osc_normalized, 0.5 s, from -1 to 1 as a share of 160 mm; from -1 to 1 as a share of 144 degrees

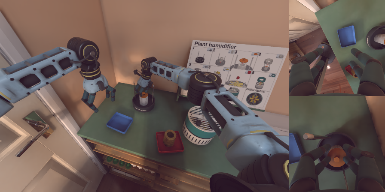R 678 -249 932, 23 12 -97, 47 -88 0, 28, tips 19 -22 131, 19 22 131, -19 24 131, -19 -24 131. L 522 -3 1071, 0 0 -100, 45 -89 0, 67, tips 18 41 131, 19 -42 131, -19 -41 131, -19 41 131. Base. Head -23 42. Camera 132 -34 1419, 68 -29 -67, -39 -92 0

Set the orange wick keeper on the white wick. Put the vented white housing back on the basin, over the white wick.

[-0.003, 0.000, 0.501, 0.000, 0.000, 0.000, 0.50, 0.000, 0.000, 0.000, 0.000, 0.000, 0.000, 0.000, -0.016, 0.000, 0.000, 0.010, -0.001, 0.000, -0.001, 0.000, 0.000, 0.000, 0.000, -0.20, 0.000, 0.000, 0.000, 0.000, 0.000, 0.000, 0.000, 0.000, 0.000, 0.000, 0.000, 0.000, 0.000, 0.000, 0.000, 0.000, 0.000]
